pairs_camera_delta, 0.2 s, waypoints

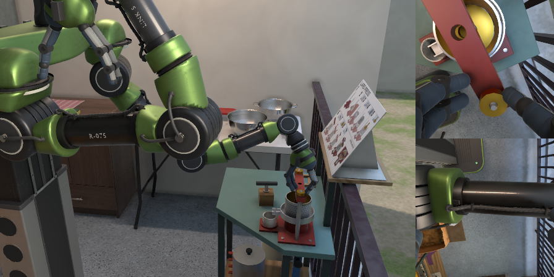R -246 -124 768, 1 92 40, 98 7 -19, 126, tips 0 -75 146, 12 74 147, -12 74 147. L 328 175 1438, 1 92 40, 76 25 -59, 33, tips 0 27 146, 12 -23 146, -12 -23 147. Base. Camera 1762, -1 -92 -40

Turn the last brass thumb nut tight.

R: position x=-1 y=+1 z=-2 rotation rx=+0.0 ry=+0.0 rz=-0.1 | L: position x=+1 y=+6 z=-13 rotation rx=+0.0 ry=+0.0 rz=+0.4 grip=-1 thumb thumb_x=+0 thumb_y=-2 thumb_z=+0 index index_x=+0 index_y=+0 index_z=+0 middle middle_x=+0 middle_y=-1 middle_z=+0 | base forward=+0 left=+0 turn_left=+0.0
